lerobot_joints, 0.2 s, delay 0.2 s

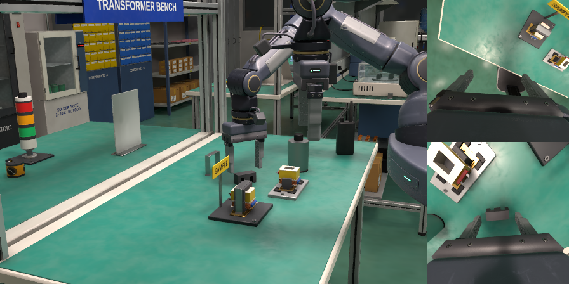R joints 5 58 24 81 -49 59 -79, 548 -108 49, 0 0 -100, 87 50 0, 77. L joints -1 16 0 98 -22 68 10, 438 264 238, 0 0 -100, 0 -100 0, 110. Torso joints 474. Base. Camera 569 1132 429, 5 -97 -24, -100 -4 -2
{"right_j1.pos": 4.6, "right_j2.pos": 57.9, "right_j3.pos": 24.1, "right_j4.pos": 80.8, "right_j5.pos": -48.5, "right_j6.pos": 58.9, "right_j7.pos": -78.7, "right_grip.pos": 70, "left_j1.pos": -0.9, "left_j2.pos": 15.5, "left_j3.pos": 0.0, "left_j4.pos": 98.5, "left_j5.pos": -21.7, "left_j6.pos": 67.8, "left_j7.pos": 9.5, "left_grip.pos": 100, "t1.pos": 474.2, "forward.pos": 0.0, "left.pos": 0.0, "turn_left.pos": 0.0}

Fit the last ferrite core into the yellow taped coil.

{"right_j1.pos": 4.8, "right_j2.pos": 60.5, "right_j3.pos": 22.7, "right_j4.pos": 80.7, "right_j5.pos": -49.8, "right_j6.pos": 56.1, "right_j7.pos": -77.9, "right_grip.pos": 64, "left_j1.pos": -0.9, "left_j2.pos": 15.5, "left_j3.pos": 0.0, "left_j4.pos": 98.5, "left_j5.pos": -21.7, "left_j6.pos": 67.8, "left_j7.pos": 9.5, "left_grip.pos": 100, "t1.pos": 474.2, "forward.pos": -0.1, "left.pos": -0.1, "turn_left.pos": 0.0}
